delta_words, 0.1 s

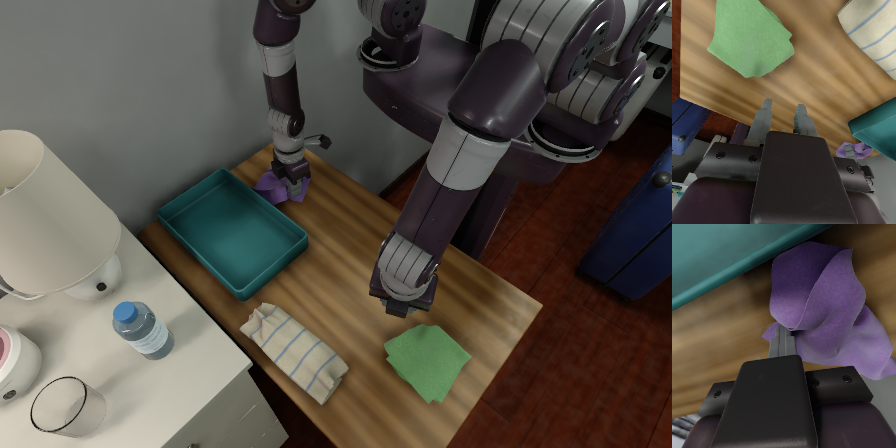R -121 776 688, -2 100 -2, -57 1 82, 0. L 98 648 315, 7 98 21, -95 0 31, 34. Base. Camera 790, -2 80 60, 100 2 0

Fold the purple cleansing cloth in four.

R right 4 up 1 near 2 tipaway 1 ccw 1 tipright 1 open 11 L right 0 B500500500
